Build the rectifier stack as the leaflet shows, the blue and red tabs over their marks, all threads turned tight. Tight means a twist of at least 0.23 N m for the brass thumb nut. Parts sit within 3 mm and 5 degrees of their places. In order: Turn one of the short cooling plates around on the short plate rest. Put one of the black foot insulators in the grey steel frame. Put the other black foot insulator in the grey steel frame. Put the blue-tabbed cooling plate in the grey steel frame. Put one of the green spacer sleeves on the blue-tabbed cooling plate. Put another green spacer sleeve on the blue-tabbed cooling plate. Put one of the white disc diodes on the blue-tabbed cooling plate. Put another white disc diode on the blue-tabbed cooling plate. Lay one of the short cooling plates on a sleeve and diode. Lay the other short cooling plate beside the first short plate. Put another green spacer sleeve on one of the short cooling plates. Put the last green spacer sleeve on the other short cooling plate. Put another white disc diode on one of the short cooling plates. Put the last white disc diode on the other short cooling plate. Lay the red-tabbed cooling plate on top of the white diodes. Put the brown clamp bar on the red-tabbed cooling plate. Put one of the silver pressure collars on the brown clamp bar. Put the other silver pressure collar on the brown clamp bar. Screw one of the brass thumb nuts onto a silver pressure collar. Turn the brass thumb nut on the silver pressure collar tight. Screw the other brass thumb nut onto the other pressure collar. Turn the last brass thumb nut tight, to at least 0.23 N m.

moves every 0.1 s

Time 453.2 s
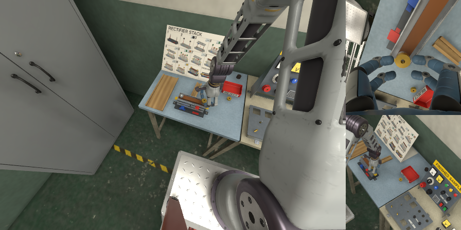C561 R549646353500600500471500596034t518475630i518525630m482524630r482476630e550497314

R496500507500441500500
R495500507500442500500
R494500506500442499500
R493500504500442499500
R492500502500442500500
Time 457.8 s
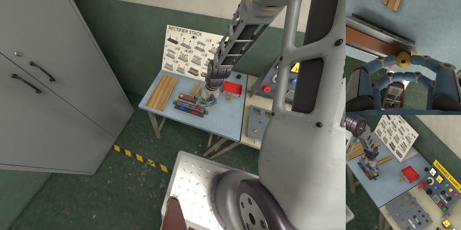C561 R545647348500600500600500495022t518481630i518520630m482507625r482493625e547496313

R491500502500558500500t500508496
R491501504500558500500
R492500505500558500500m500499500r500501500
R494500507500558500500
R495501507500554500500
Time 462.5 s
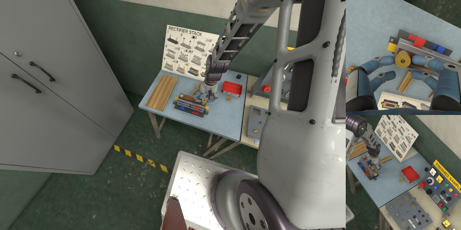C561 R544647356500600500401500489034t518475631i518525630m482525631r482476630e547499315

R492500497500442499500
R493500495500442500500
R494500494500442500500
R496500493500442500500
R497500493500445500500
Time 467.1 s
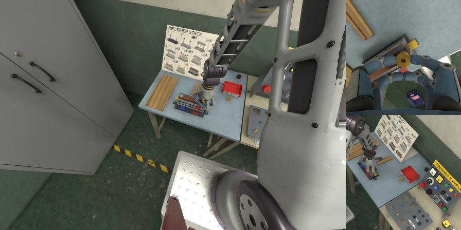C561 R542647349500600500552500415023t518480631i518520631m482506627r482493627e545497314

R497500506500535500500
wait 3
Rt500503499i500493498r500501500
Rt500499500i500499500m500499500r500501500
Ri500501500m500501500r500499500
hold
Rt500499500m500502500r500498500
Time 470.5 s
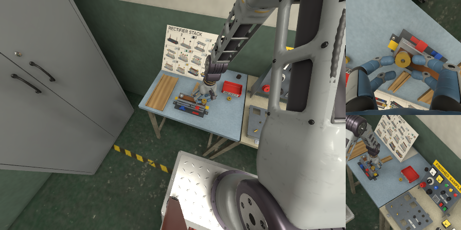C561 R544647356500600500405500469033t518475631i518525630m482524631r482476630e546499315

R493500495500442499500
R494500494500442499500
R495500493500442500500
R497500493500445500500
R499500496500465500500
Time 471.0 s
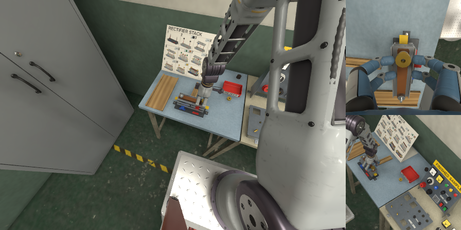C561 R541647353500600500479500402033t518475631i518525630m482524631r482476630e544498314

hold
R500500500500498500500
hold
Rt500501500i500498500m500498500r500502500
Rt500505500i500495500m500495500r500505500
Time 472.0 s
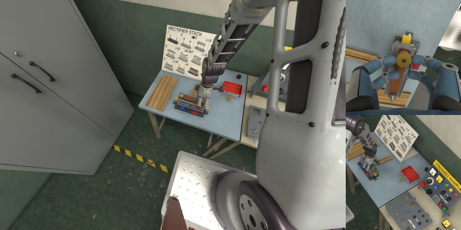C561 R541647352500600500489500401027t518479631i518522631m482516631r482484630e544498314

R501500503500523500500t500506496i500486494m500490495r500510495
R502500506500544500500t500509495i500484492m500487493r500513493
R504500508500555500500
R506500507500558500500t500511496i500484493m500493497r500507497
R507500506500558500500
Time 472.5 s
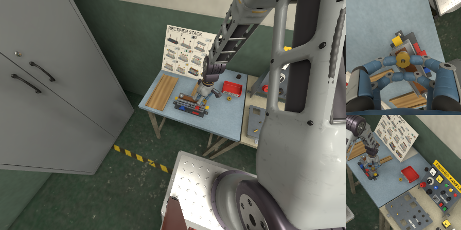C561 R543647355500600500418500442023t518481630i518519630m482506626r482493625e545499315

R507500504500558501500
R508500502500558501500i500483492
R508501500500558500500
R508501498500558500500t501509495i500484492m500496498r500504498
R507501496500559500500t501509496i500485493m500496499r500504499
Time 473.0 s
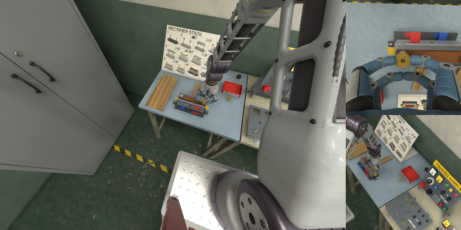C561 R547647356500600500410500543022t518481630i518519631m482506626r482493626e548499315

R506501495500559500500i500486493m500497499r500503499
R505500494500558500500i500486494
R504500492500558500500t500508496i500487494
R502501492501558500500i500488494m500498499r500502499
R500501492501558500500r500501499
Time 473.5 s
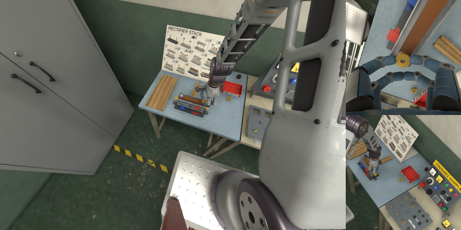C561 R549647352500600500493500600022t519481630i518519631m482506627r482494627e550498315

R498500491500558500500t500507497i500488495m500499500r500501500
R496500492500558500500
R495501493500558500500m500499499
R493501494500558500500
R492500495500559500500
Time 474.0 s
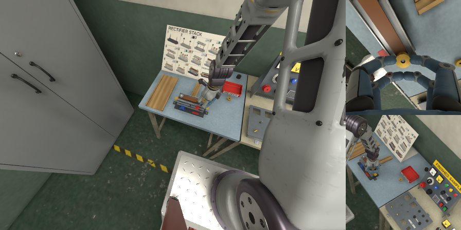C561 R548647348500600500584500555023t519481630i518519631m482507627r482493627e549497314

R491500497500559500500
R490501499500558500500
R490501501500558500500
R491500503500558500500i501488495m500499500
R492500505500558500500
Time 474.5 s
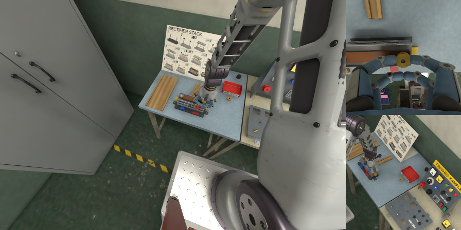C561 R543647348500600500588500453023t519481630i518519631m482507627r482493627e546497313

R492501506500558500500
R493501508500558500500
R495500508500554500500
R497500506500534500500
R499501503500513500500
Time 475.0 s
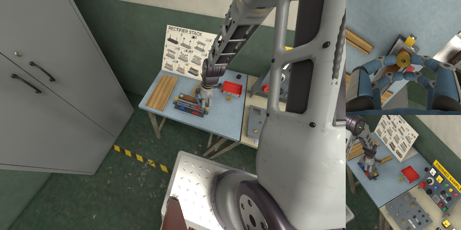C561 R541647351500600499525499403023t519481630i518519631m482507627r482493627e544497314

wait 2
Rt500504498i501491496r500500499
Rt500501500i500497499m500499500r500501500
Rt500499500i500500501m500501500r500499500
Ri500501500
Rt500499500m500502500r500499500
R500500500500495500500t500499500r500498500
R503500498500476500500t500497500i500502500m500503500r500497500
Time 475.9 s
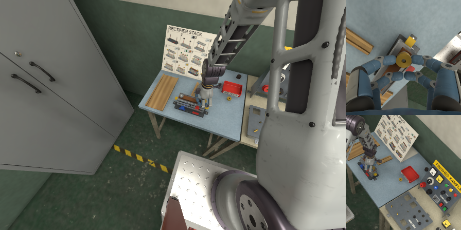C561 R541647351500600499530499405027t519479630i518522632m482509627r482491627e544498314

R505500497500455500500t500494500i500506499m500510501r500490501
R507500498500444500500i500508498m500514502r500486502
R507500499500442500500t500498500i500506499m500513503r500487503
R507500500500442500500i500501500
R505500502500442500500i500497500
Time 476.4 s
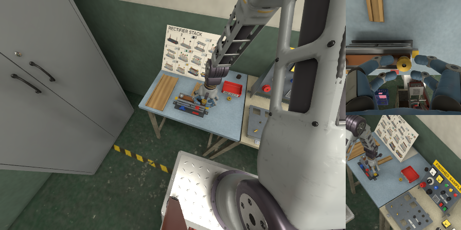C561 R544647350500600500597500475038t519475630i518529631m482523630r482477630e546497314

R503500503500442500500i500496500
R502500504500442500500t499501500m500501500r500499500
R501500504500441500500i500498500
R500500503500441500500
R499500502500442500500
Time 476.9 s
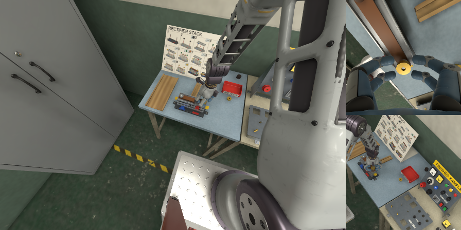C561 R545647352500600500569500573034t518476630i518525630m482524630r482476630e547498314

R500500501500442500500
R500500500500442500500
R500500500500442500500
R500500500500442500500
R500500500500442500500
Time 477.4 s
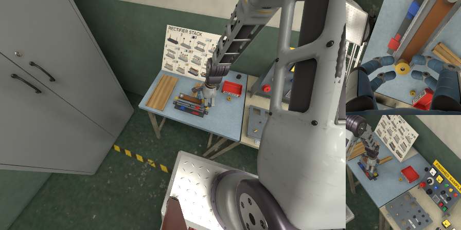C561 R545647352500600500470500595033t518476630i518525630m482524630r482476630e547498314

R500500500500442500500
R500500500500442499500
R500500500500442499500
R500500500500442500500
R500500500500441500500
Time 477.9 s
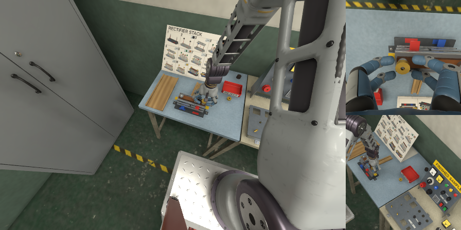C561 R545647352500600500402500521033t518476630i518525630m482524630r482476630e547498314

R500500500500441500500
R500500500500442500500
R500500500500442500500
R500500500500442499500
R500500500500442499500
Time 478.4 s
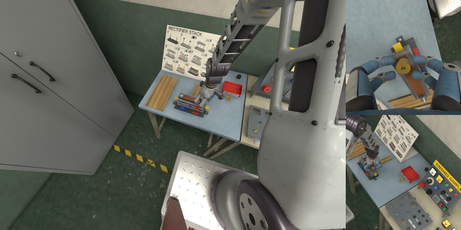C561 R545647352500600500435500424033t518476630i518525630m482524630r482476630e547498315

R500500500500442500500
R500500500500446500500
R500500500500465500500
hold
R500500500500498500500
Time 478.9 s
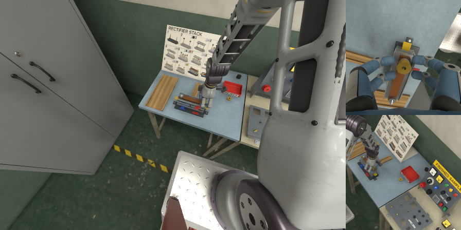C561 R545647352500600500492500400033t518476630i518525630m482524630r482476630e547498315

hold
Rt500501500i500498500m500498500r500501500
Rt500505500i500495500m500495500r500505500
hold
Ri500495500m500495500r500505500
Rt500502500i500495500m500495500r500505500
R500500500500501500500t500502500i500495500m500495500r500505500
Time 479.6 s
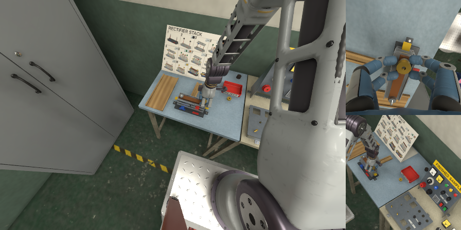C561 R545647352500600500491500400021t518481630i518518630m482518630r482482630e547498315

Rt500503500i500495500m500495500r500505500
Rt500503500i500495500m500495500r500505500
Rt500504500i500495500m500495500r500505500
Rt500504500i500495500m500495500r500505500
R500500500500504500500t500504500i500495500m500495500r500505500
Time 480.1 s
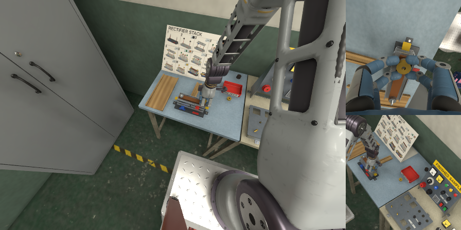C561 R545647352500600500490500400010t518486631i518512631m482511631r482489630e547498315

R500500500500522500500t500504500i500495500m500495500r500505500
R500500500500543500500t500499500i500495500m500495500r500505500
R500500500500554500500i500494500m500495500r500505500
R500500501500556500500t500501499i500498498m500498498r500502499
R500501501500556500500t500506498i500494496m500494496r500505496
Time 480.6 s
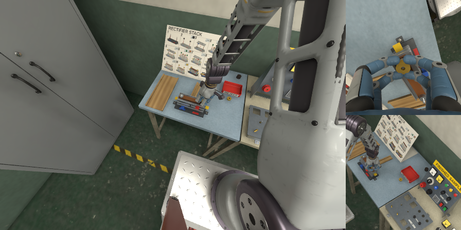C561 R545647352500600500421500439005t518487630i518508631m482508631r482493631e547498314

R500501501500556500500t500508496i500491493m500490493r500509493
R500500501500556500500t500507497i500490494r500510494
R500499501500557500500m500489494r500510494
R500499501500557500500i500491495
R500499501500556500500t500505497r500510495
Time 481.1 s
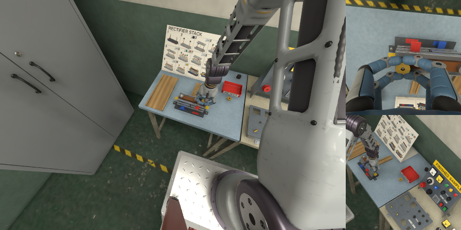C561 R545648352500600500407500537000t518491630i518506630m482506630r482494630e547498315

R500499500500556501500t500506497
R500499500500557501500
R500499500500557500500
R500500500500556500500
R500500500500556500500
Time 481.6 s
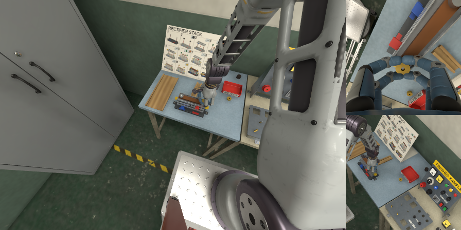C561 R545648352500600500483500599000t518491630i518505630m482506630r482494630e547498315

R500499500500557500500
R499500500500557500500t500505497i500493496m500491495r500509495
R499500500500554500500i500492495m500490494r500510495
R499499500500542500500t500506497i500491495m500489494
R499499500500529500500
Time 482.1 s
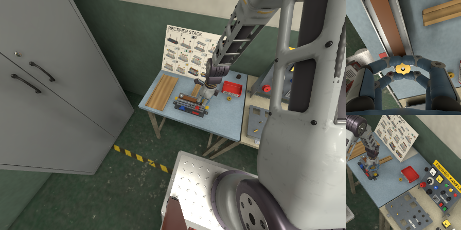C561 R545648352500600500566500575000t518491630i518505630m482507631r482495630e547498315

R499500500501523500500r500510494
R499500500501521500500
R499500501500521500500
R499500501500521500500
R499500501500521500500
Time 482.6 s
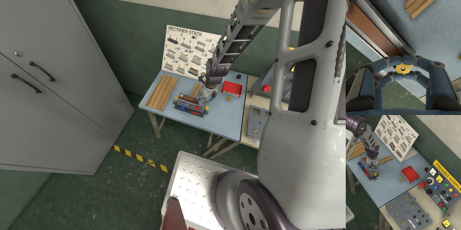C561 R545648352500600500590500545000t518491630i518504630m482507631r482495630e547498315

R499500501500521500500
R499500501500521500500
R499499501500520500500
R499499501500516500500
R499500501500511500500
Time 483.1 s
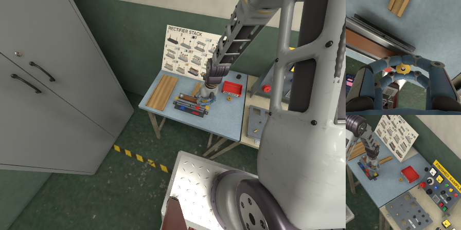C561 R545648352500600500599500514000t518491630i518504630m482508631r482496630e547498315

R499499501500508500500
R499499501500507500500
R499500501501507500500
R499499501501508500500
R499499501500508500500t500507496i500494496m500487493r500507496
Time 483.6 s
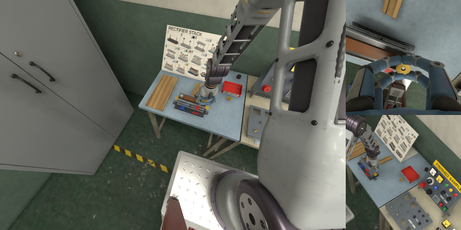C561 R545648352500600500600500501000t518491630i518504630m482508631r482497630e547498315

R499499501500508500500
R499499501500508500500
R500500500500499500500
hold
hold
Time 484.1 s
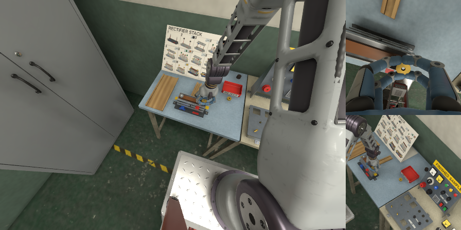C561 R545648352500600500600500499000t518490630i518505630m482509632r482496631e547498315

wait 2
Rt500505496i500494496m500489494r500506496
Rt500502499i500498499m500496498r500502499
Rt500499500i500501500m500499500r500500501
Rm500501500r500499500
Rt500499500i500501500
R500500500500500500500i500501500m500501500r500498500
Rt500497500i500503500m500502500r500496500
Rt500493500i500510500m500506499r500490500
Rt500488501i500516500m500510499r500483500
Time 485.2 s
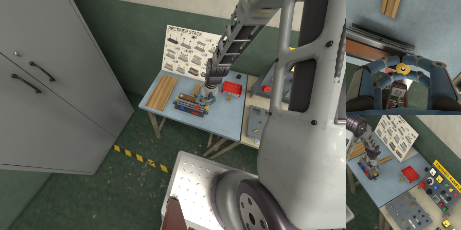C561 R545648352500600500600500499006t518485631i518506629m482513631r482494629e547498315

Rt500488501i500522500m500511499r500477500
R500498500t500489501i500526500m500511500r500473500
R500497500500500500500i500513500m500508500r500487500
R504484501t500498500i500503501r500497501
R510472503i500497501r500504501
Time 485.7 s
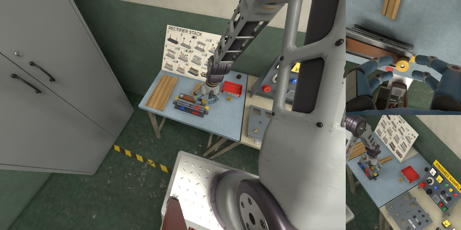C561 R546643352500600500600500499041t518473632i518530630m482526631r482470630e548496313

R527479509500499500500t500502499i500496501
R543496515500497500500
R553508518499496500500
R553510518500496499500
R553512518500496499500
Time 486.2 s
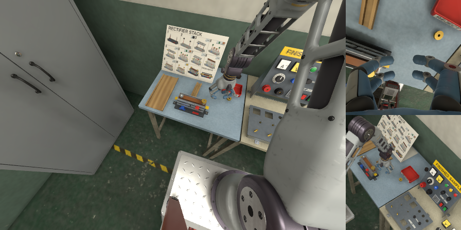C561 R570643360500600500600500505036t518474631i518526631m482526631r482474630e561497313

R552511517500495499500
R553512518500495500500
R551513517500496500500
R543521514500497499500
R531528510501497499500
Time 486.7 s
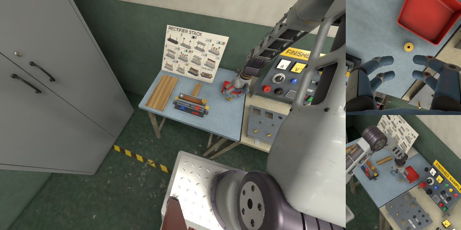C561 R595651369500600499599500512036t518474631i518526631m482526631r482474630e578508318

R517531506
R506527502
R500516500
hold
R500500500
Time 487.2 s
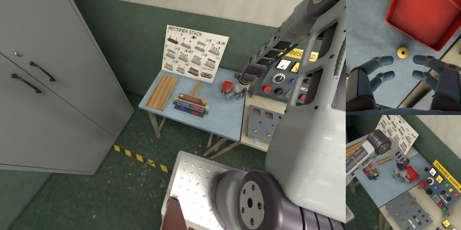C561 R598660370500600500599500513036t518474631i518526631m482526631r482474630e582517323

hold
R500503500
R499513500
R499525500
R500526500
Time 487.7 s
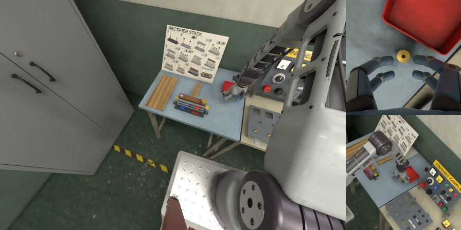C561 R597667370500600500599500513036t518474631i518526631m482526631r482474630e582521325

R500519500
R500510499
hold
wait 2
Rt500502500i500496500m500496500r500503500
Rt500505500i500493500m500493500r500507500
